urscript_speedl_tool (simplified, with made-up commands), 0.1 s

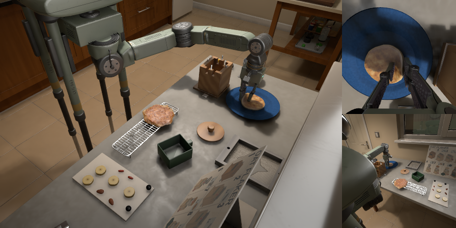R 336 682 871, -1 100 0, -83 -1 56, 22. Base. Camera 711, 1 67 74, 100 -1 0

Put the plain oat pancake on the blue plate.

speedl(in_tool([0.002, 0.021, -0.003, -0.18, 0.04, 0.00]), a=5)
rq_move(185)
set_base([0.000, 0.000, 0.00])
